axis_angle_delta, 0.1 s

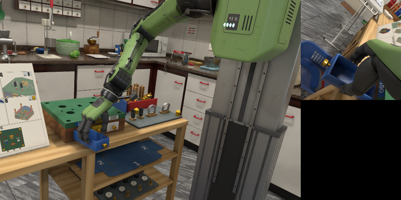R 272 -371 848, 0 -6 -100, 100 -2 0, 52, tips 16 14 124, 24 80 125, 8 81 125, -10 43 55. Base. Camera 744 247 1225, -74 -61 -28, -65 75 12

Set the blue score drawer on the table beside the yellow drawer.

position: 0.1 -1.3 -0.4; rotation: -0.66 0.08 -0.75 2.5; gripper: 3.7; thumb: 0.1 3.8 -1.1; index: -0.3 -2.0 -0.4; middle: -0.2 -1.9 -0.5; ring: 0.0 0.0 0.0
base: 0.0 0.0 0.0
